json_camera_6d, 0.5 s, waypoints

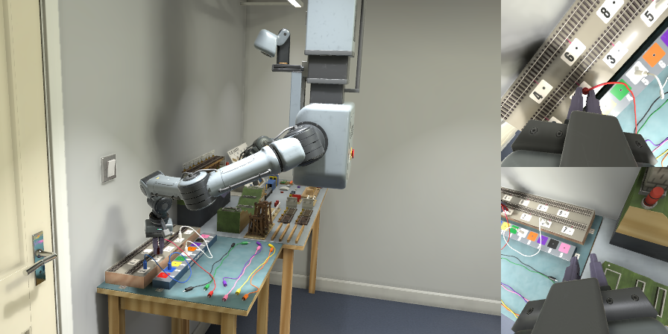R -127 118 2143, -64 76 -2, -27 -20 94, 22. L -342 305 1765, -11 89 45, 96 -2 29, 10. Base. Camera 735, 3 -98 -20
{"right": {"position": [-0.127, 0.118, 2.143], "rotation": [-0.716, -0.614, -0.333, -0.269, -0.197, 0.943], "gripper": 0.022}, "left": {"position": [-0.342, 0.305, 1.765], "rotation": [-0.264, -0.461, 0.847, 0.958, -0.025, 0.285], "gripper": 0.010}, "base": [0.000, 0.000, 0.000]}

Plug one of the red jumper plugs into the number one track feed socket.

{"right": {"position": [-0.127, 0.118, 2.143], "rotation": [-0.716, -0.614, -0.332, -0.269, -0.196, 0.943], "gripper": 0.022}, "left": {"position": [-0.340, 0.313, 1.766], "rotation": [-0.264, -0.461, 0.847, 0.958, -0.024, 0.285], "gripper": 0.000}, "base": [0.000, 0.000, 0.000]}
